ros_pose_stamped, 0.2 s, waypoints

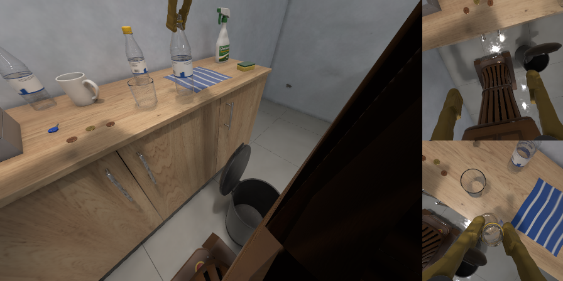R 553 -351 970, 40 15 -90, 36 -93 0, 26. L 427 -59 1041, 0 0 -100, 0 -100 0, 100. Camera 145 -59 1004, 49 -53 -69, -72 -69 1
right_pose: {position: {x: 0.5533, y: -0.3512, z: 0.9705}, orientation: {x: -0.960, y: -0.177, z: -0.216, w: 0.038}}
right_gripper: {position: 0.0260}
left_pose: {position: {x: 0.4271, y: -0.0586, z: 1.0405}, orientation: {x: -1.000, y: 0.000, z: 0.001, w: 0.001}}
left_gripper: {position: 0.1000}

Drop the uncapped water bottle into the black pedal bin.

right_pose: {position: {x: 0.4947, y: -0.3803, z: 0.9655}, orientation: {x: -0.952, y: -0.215, z: -0.214, w: 0.047}}
right_gripper: {position: 0.0000}
left_pose: {position: {x: 0.4264, y: -0.0592, z: 1.0409}, orientation: {x: -1.000, y: 0.000, z: 0.000, w: 0.001}}
